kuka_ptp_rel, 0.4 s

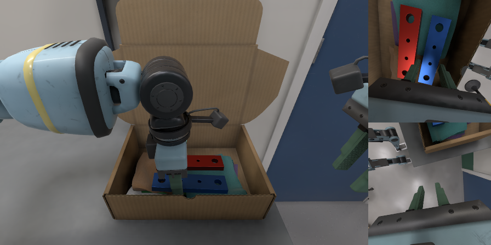R joints 143 59 -80 122 116 -103 -22, 401 -248 154, 0 8 -100, 100 -1 0, 28. L joints 138 18 -95 101 104 -84 -8, 467 13 53, 0 -6 -100, -100 -1 0, 47. Torso joints 313. Base. Head 0 36. Camera 231 0 369, 81 0 -59, 0 -100 0

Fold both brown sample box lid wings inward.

L: PTP_REL {A1 0.42, A2 -0.03, A3 0.51, A4 -0.26, A5 0.52, A6 -0.60, A7 -0.12}
